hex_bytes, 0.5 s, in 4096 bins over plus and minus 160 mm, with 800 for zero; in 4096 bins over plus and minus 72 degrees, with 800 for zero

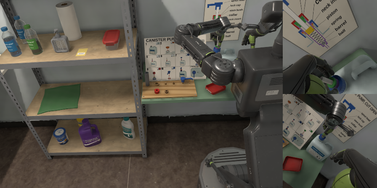R 514 663 1096, 0 100 0, -4 0 100, 96, tips 15 -12 123, 21 106 124, 4 106 125, -13 107 122, -28 104 102. L 443 793 1382, 0 100 0, -3 0 -100, 31, tips 15 -24 124, 24 -70 126, 6 -70 126, -10 -40 64, -22 -40 56. Base. Camera 1742, -6 65 76, 100 9 0

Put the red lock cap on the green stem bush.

8008008008008008000008008008008008008008008008008008008008008008007ED7FF6C88008008006CD7FE89680C80175A80180076C7FF80180680E7F57FF822800800800
